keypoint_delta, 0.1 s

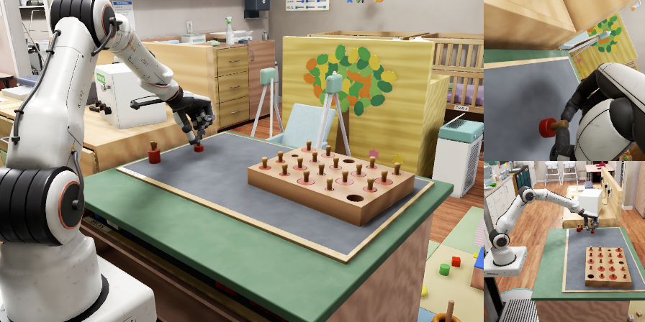R -148 430 1339, 35 93 -1, 23 -8 97, 1, tips 25 49 154, 26 80 156, 9 61 91, -14 58 81, -31 58 73. Base. Camera 494, -1 35 94, 100 3 0

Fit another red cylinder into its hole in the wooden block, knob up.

R501489499501501505499501496t501506498i501494497m500501499r500501499l500500500 B500500500
